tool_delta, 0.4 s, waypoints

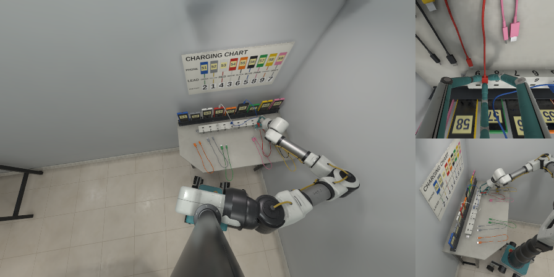R 372 1033 515, -7 88 48, -92 -24 31, 14, tips 0 -14 199, 13 7 199, -11 6 198. Base. Camera 1080, -1 93 36, 100 1 0

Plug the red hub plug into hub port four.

R501499504500499500486t500505499i494493497m500500500 B500500500
